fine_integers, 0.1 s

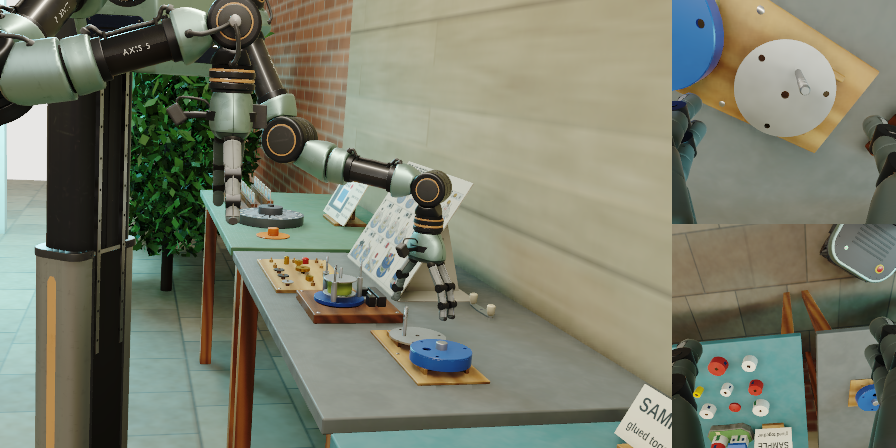R 384 -371 349, 3 0 -100, -50 87 -1, 126, tips 0 -75 146, 12 74 147, -12 74 147. L 529 219 92, 0 0 -100, -86 51 0, 126, tips 0 72 145, 12 -71 147, -12 -71 146. Base. Camera 857 -1321 519, -32 93 -18, 94 33 7
38350,-37074,34889,-8086,30088,-66,12610,0,-7494,14556,1151,7369,14672,-1152,7369,14671,52889,21908,9157,-15495,27317,79,12610,0,7240,14542,1151,-7096,14679,-1152,-7103,14650,0,0,0

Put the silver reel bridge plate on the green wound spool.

38379,-37066,34875,-8088,30102,-48,12610,0,-7487,14559,1151,7361,14675,-1152,7361,14675,52848,21993,5864,-15514,27287,63,12552,0,7166,14514,1151,-7131,14668,-1152,-7128,14643,3,-1,1
